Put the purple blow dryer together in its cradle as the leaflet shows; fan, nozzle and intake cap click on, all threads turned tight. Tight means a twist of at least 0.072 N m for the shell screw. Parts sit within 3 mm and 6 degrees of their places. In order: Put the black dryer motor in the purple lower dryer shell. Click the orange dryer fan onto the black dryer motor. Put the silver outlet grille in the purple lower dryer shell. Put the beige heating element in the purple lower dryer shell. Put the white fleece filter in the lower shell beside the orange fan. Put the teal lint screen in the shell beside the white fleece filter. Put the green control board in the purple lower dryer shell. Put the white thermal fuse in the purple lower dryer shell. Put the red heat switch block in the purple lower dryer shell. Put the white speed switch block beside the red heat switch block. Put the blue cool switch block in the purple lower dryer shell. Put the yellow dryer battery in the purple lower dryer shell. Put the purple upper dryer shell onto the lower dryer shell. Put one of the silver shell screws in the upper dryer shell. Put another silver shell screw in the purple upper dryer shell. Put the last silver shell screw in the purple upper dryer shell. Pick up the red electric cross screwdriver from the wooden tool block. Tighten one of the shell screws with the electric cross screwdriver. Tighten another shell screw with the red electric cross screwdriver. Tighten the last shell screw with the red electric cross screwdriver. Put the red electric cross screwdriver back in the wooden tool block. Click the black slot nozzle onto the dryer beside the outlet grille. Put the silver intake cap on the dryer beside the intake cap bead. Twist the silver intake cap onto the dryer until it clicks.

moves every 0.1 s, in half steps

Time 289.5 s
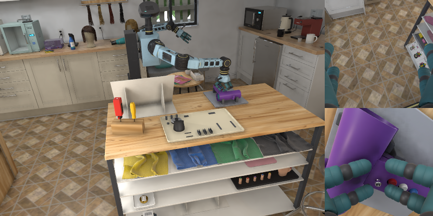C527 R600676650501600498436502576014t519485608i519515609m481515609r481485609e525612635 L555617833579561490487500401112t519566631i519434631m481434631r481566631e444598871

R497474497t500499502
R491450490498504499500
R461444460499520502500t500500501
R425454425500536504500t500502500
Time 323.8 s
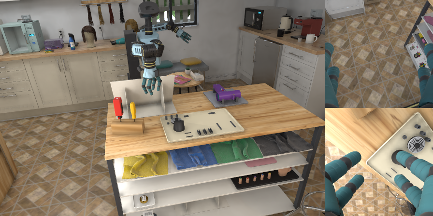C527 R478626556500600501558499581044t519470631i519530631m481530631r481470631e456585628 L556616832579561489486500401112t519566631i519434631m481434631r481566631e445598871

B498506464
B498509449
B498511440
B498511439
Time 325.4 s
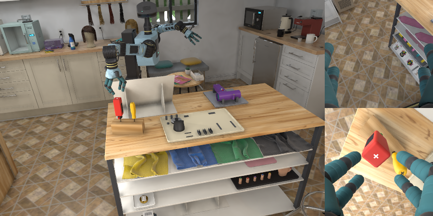C527 R427626563500600500577499564044t519470631i519530631m481530631r481470631e424585638 L573616810573561469461500408112t519566631i519434631m481434631r481566631e476598876

E607489
E613488
E599489
E568493
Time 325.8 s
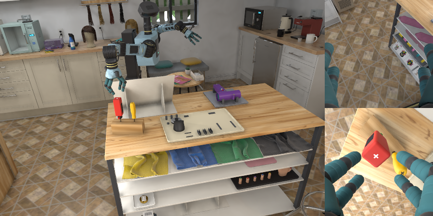C527 R427626563500600500577499564044t519470631i519530631m481530631r481470631e424585638 L573616810573561469461500408112t519566631i519434631m481434631r481566631e476598876

hold
hold
hold
hold
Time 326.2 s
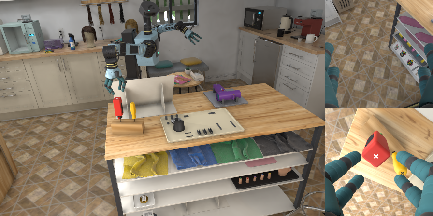C527 R427626563500600500577499564044t519470631i519530631m481530631r481470631e424585638 L573616810573561469461500408112t519566631i519434631m481434631r481566631e476598876

hold
hold
R499508501
R497518500
R497530500
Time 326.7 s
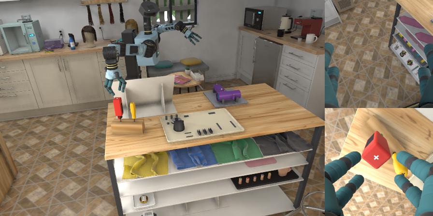C527 R426628563501600500577499564044t519470631i519530631m481530631r481470631e423585638 L573616810573561469461500408112t519566631i519434631m481434631r481566631e476598876

R497532500
R499526501
hold
hold
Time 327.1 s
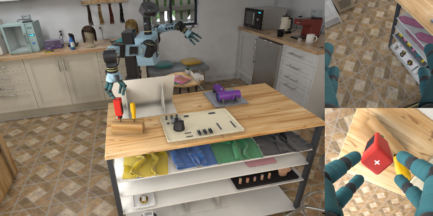C527 R426632563501600500577499564044t519470631i519530631m481530631r481470631e422587638 L573616810573561469461500408112t519566631i519434631m481434631r481566631e476598876

hold
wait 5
R500510500500502503500
R500522497
R500538497
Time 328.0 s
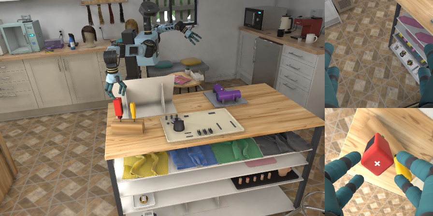C527 R426633563500600500577500563044t519470631i519530631m481530631r481470631e422588638 L573616810573561469461500408112t519566631i519434631m481434631r481566631e476598876

R500550497501500501500
R500560500
R499566501
R499568501
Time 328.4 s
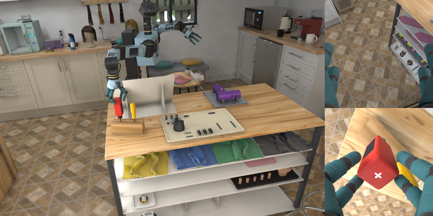C527 R426643562499600501577500563044t519470631i519530631m481530631r481470631e422591638 L573616810573561469461500408112t519566631i519434631m481434631r481566631e476598876

R499568501
R500564503
R500556503
R500542503
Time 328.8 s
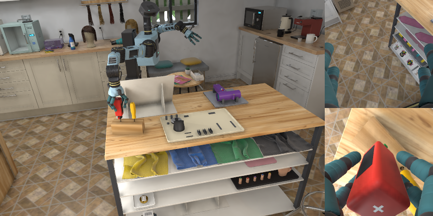C527 R426653562499600501577500563044t519470631i519530631m481530631r481470631e421595638 L573616810573561469461500408112t519566631i519434631m481434631r481566631e476598876

R499528501
R499516501
Re499508501
hold
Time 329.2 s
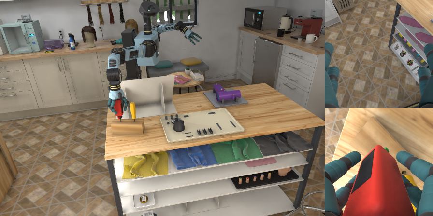C527 R426657562499600501577500563044t519470631i519530631m481530631r481470631e421597638 L573616810573561469461500408112t519566631i519434631m481434631r481566631e476598876

hold
hold
hold
Rt500505500i500495500m500495500r500505500
hold
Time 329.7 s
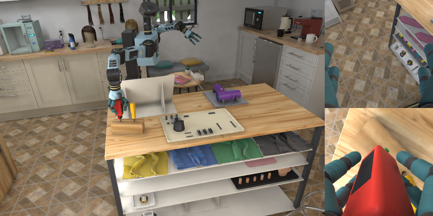C527 R426657562499600501577500563043t519471631i519530631m481530631r481471631e421597638 L573616810573561469461500408112t519566631i519434631m481434631r481566631e476599876

Rt500505500i500495500m500495500r500505500
Rt500505500i500495500m500495500r500505500
Rt500505500i500495500m500495500r500505500
Rt500505500i500495500m500495500r500505500
